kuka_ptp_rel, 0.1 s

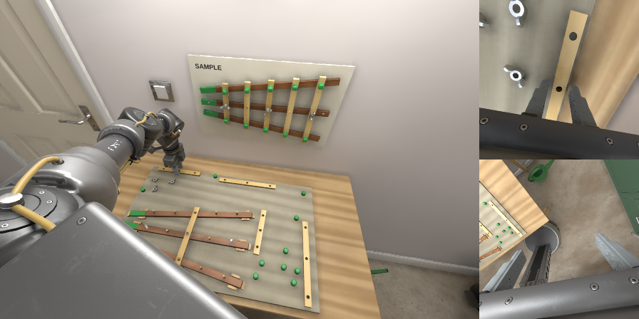R joints -29 140 46 109 -77 41 146, 454 -358 539, 0 0 -100, 0 -100 0, 110. L joints 65 43 -116 27 -49 26 22, 509 629 32, 1 0 -100, 92 40 1, 33. Torso joints 925. Base. Head 33 47. Camera 118 44 781, 58 37 -73, 54 -84 0

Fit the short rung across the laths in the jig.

L: PTP_REL {A1 -0.16, A2 -0.23, A3 -0.30, A4 -0.49, A5 0.22, A6 0.43, A7 0.08}
